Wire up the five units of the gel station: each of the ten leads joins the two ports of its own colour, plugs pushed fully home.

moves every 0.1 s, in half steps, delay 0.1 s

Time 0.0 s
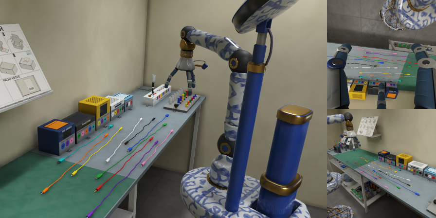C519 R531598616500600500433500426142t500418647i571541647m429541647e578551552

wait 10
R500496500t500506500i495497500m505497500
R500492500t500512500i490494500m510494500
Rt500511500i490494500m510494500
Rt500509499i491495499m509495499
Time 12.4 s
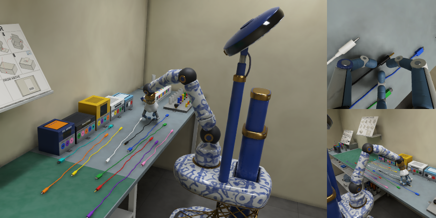C519 R497688741514590541596478515024t500480632i517510633m483510633e539595663

R503516504
R502510502
R502508500t500499501
hold
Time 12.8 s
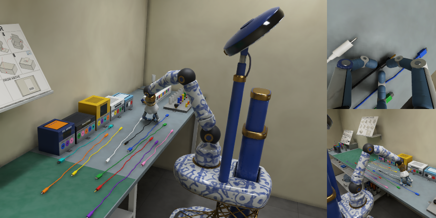C519 R497691742514590542596478515023t500481632i518510632m483510632e538596664

Rt500504501i496498500m503498501
hold
Rm503498501
Rt500503501i496497501m503498501
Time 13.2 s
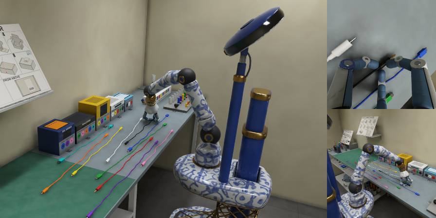C519 R498691742514590542596478515018t500484632i517510632m486509632e538596664

Rt500503501m504497501
Rt500504500m504497500
R498508500498500500500t500499500
R500508500i496497500m501499499
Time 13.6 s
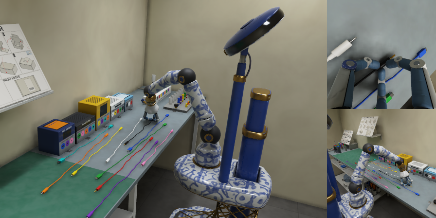C519 R498691742514590542596478515013t500487633i516510633m490506633e538596664

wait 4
Rt500501499i498499499m502499499
Rt500503498i496497498m504498497
R498504498
R498498498
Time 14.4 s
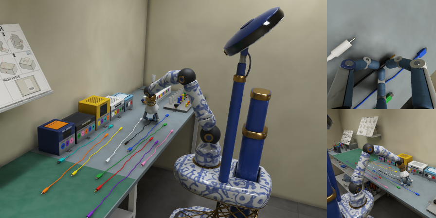C519 R498691742514590542596478515013t500487632i516510632m490506633e538596664

R500490500i498499500
R500484502i500501501
R500480500t500501500i500500501m502498499
R500478500
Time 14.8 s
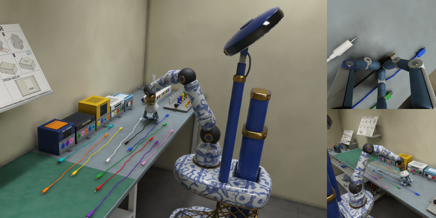C519 R498690742514590541596477515008t500488632i513507631m491505632e538595664

R500478500
R500478500
R500484500
R500492500
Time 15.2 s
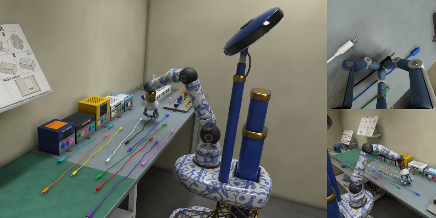C519 R498684742514590541596478515009t500488632i513507631m492505632e540594663

hold
hold
R500488500496490502500
R500476502490478503500
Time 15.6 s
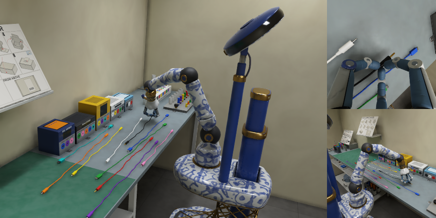C519 R498683742514590541596478515009t500488632i513507631m492505632e541594663

R495470511485468504500
R485468520483462506500
R481472526481458506500
R476478531483458508500
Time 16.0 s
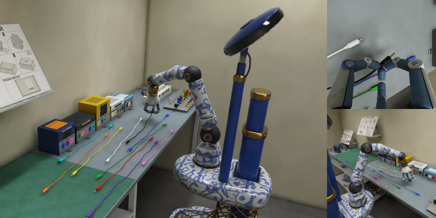C519 R496677744503594534591483539008t500488632i513507631m492505632e546592666

R472484535487458510500
R472488535488456513500t500502499i499499499m503498498
R470494535488456513500t500503499i498499499
R469498537490456513500
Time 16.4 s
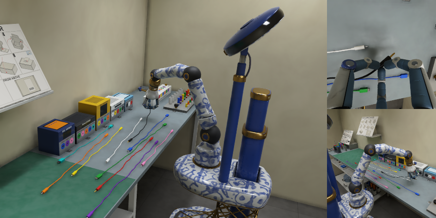C519 R490674750490597523576493564008t500488632i513507631m492505632e546595675

R469498539494456515500m504497498
R471498537496456518500
R471502537496458520500
R469504537498458520500
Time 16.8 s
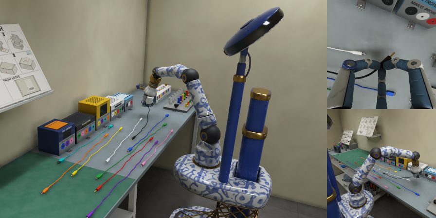C519 R483673758474596510551505586007t500489632i511506631m492506633e545601687

R469506537499458522500
R471508537501460522500
R471512539503460525500m503496496
R467518536503462525500i501500501
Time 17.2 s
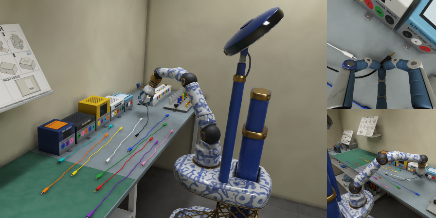C519 R475674767457590496515512598006t500489632i511506631m492505633e545611700

R466526530504472519500
R467530522503484512500t500503499i499499500m504497498
R472524515501492508500
R481518508t500502499i499500500m503497498
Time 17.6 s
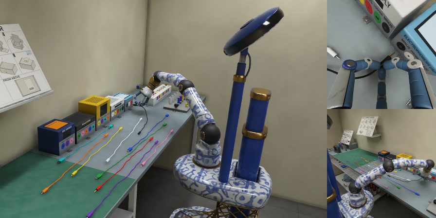C519 R467679773447584487492510599006t500489632i511506631m492505633e543625712

R490510503
hold
hold
R500500500
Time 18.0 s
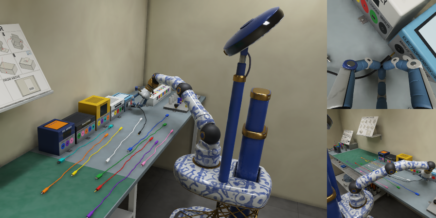C519 R464682774446583486490510599006t500489633i511506631m492506633e541629713

hold
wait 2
R494498501500504498500
R488498503500506496500
R488498503500504496500
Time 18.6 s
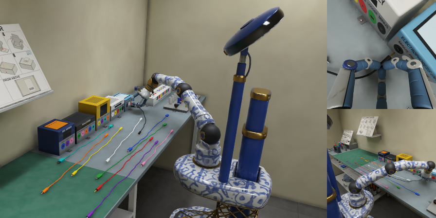C519 R463682774446584487492510599006t500489633i511506631m492506633e541629713

R492498503502502496500
R492500503502502498500
R492500503
R494498503
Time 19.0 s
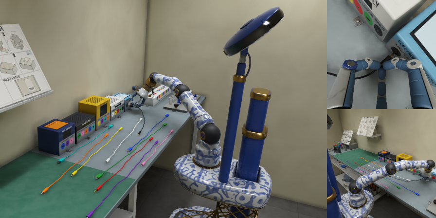C519 R461682775448585489494509599006t500489633i511506631m492506633e538631713

R494498503
R496500502
hold
hold
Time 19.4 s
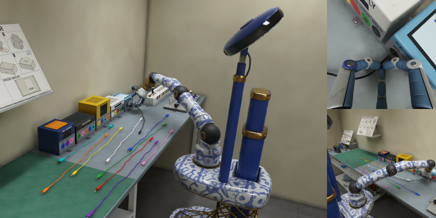C519 R460682776448585489494509599006t500489633i511506631m492506633e537634714

hold
hold
R494498501501502506500
R487498505503504510500
R487500505503506510500
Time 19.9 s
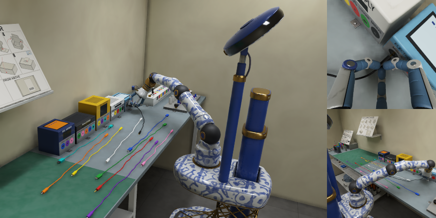C519 R459682776445583490495508600006t500488633i511506631m492505633e538633714

R487500505505506511500
R490500501503502508500
Rt500504498m505498497
Ri499499500m506498496
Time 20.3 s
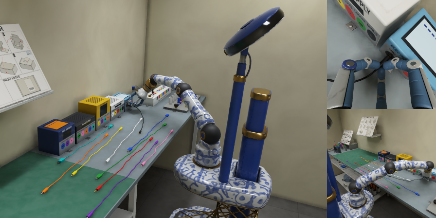C519 R458682777440580494497506600007t500488633i511506631m491505634e540629713

hold
R496500502t500506497i496498498m509496494
R492500503t500513491i488493490m518491485
R486500502t500520484i481489481m526486473
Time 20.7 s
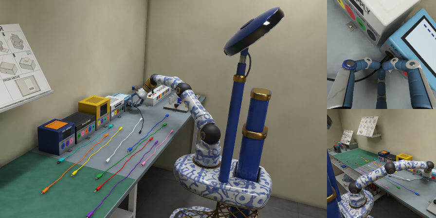C519 R458682777440580493497506600005t500488633i508505630m491505634e540629713

R481500504t500523481i481489480m529484467
R479500506t500523481i484491483m529483467
Ri494496498m529482467
R479500506i502501508
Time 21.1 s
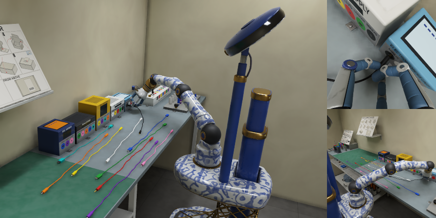C519 R458682777440580493497506600007t500489632i489494611m491506633e539631713

hold
Ri501501502
Ri498499497
hold
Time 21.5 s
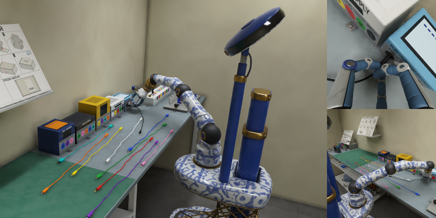C519 R458681777440580493497506600005t500489633i491495618m491506634e539631713

hold
R473500503t500523480i501500500
R469500502
hold
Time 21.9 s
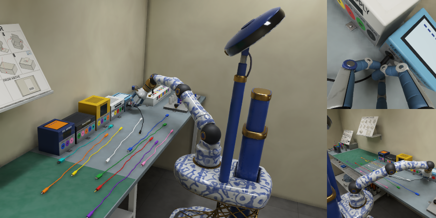C519 R458681777441580493497506600007t500489633i490494616m491506634e539631713

hold
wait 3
R466500502
R464500502
R464500502
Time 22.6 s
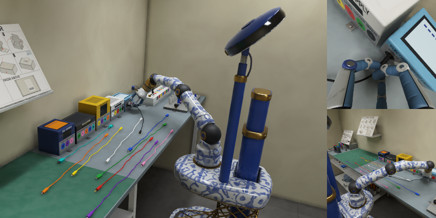C519 R457681777441580493497507600006t500489632i490494616m491506633e539631713

hold
hold
hold
hold
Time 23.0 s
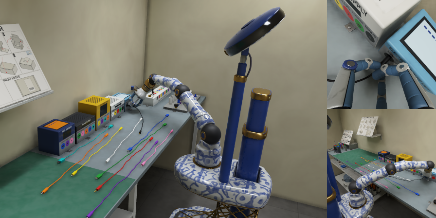C519 R456682777441580493497507600006t500489632i490494616m490506634e538632713

hold
R469498502
R467498504
hold
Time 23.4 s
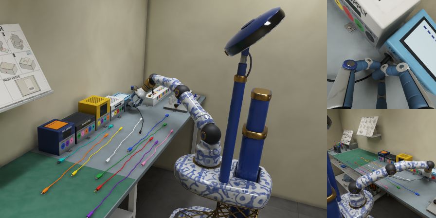C519 R456682777441580493497507600006t500489633i490494616m490506634e538633714

hold
R468498502
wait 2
R482498498t500521483i502502503m528484471
R497498492t500515489m522487481
R499498492t500505497i500500501m508494495
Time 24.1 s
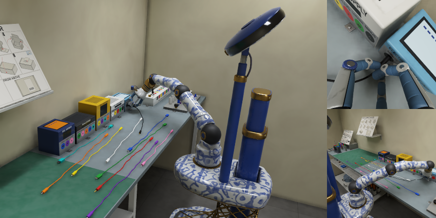C519 R456682777441580493497506600006t500490633i491494617m491506634e538631713

Rt500497500i499499498m498498500
Rt500496500i500499498m497498500
Rt500496500i502500499m497499500
Rt500496500i503501500m498500499
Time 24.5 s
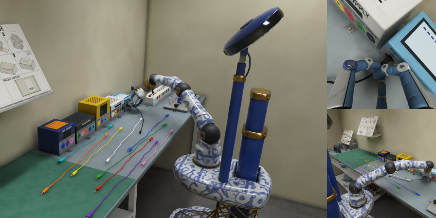C519 R456681776440580494497506600006t500490632i491495617m490507635e539628712

Rt500496500i504502501m497501499
Rt500498500m497501499
Rm497500500
Rt500501500
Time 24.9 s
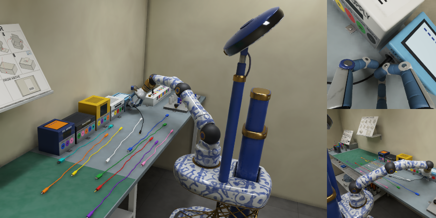C519 R456681776440580493497506600009t500484632i495496617m487509634e539629712

R502500500t500499500i505504504
R504500498t500499500i512508510m501500499
R506500497i514509512m501500499
R506498497t500499500i513508510m500500499
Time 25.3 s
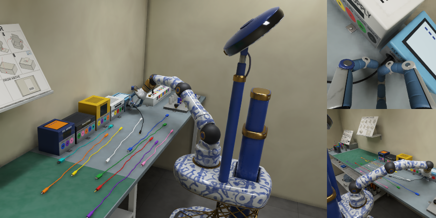C519 R456682776440580493497506600006t500484633i500500621m485508634e540628712

R508494499t500499500i509505506
R512478501t500497500i508505503m497501500
R516462498498500498500t500497500
R520458466493500489500i504502501m498501500
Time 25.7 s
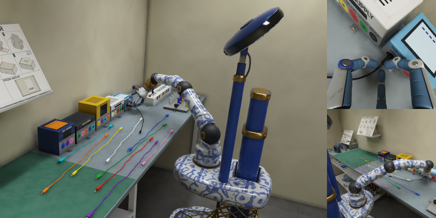C519 R458679775440580494497506600017t500482632i513508631m485509633e541626711

R522464432490498483500
R520478414488498480500
R521490408486498480500
R521496406486496480500
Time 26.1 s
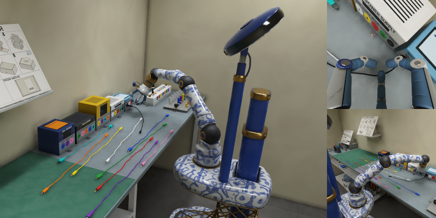C519 R464672760450585487498514599023t500480632i517510632m483510633e543615704

R521498406488496480500
R521500406486498480500
R521500406486498478500
R521500406486496478500
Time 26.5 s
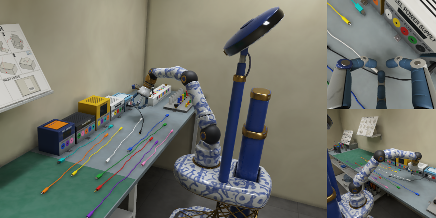C519 R469672740462590478499523597023t500480632i517510632m483510633e545605693

R521500406486496480500
R521502406486498480500
R521502406486498478500
R521504406486498478500
